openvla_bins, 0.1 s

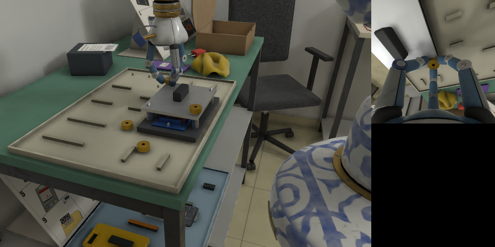R -39 -110 734, 1 86 51, -37 -47 80, 20, tips 0 -17 145, 16 9 146, -15 10 146. Base. Camera 1208, -1 -86 -51

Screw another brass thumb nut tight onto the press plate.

128 128 128 129 165 150 9 128 128 128 128 128 128 128 128 128 128 128 128
